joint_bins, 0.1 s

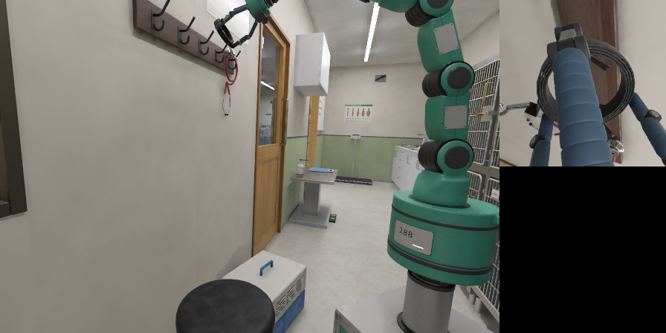R joints 28 6 6 74 -25 37 -94, 767 -484 1542, 61 -62 -49, 68 10 73, 110. Torso joints 23. Camera 1095 588 1148, -39 -91 -15, -92 39 3

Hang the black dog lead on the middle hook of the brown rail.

129 131 128 125 129 127 127 189 128
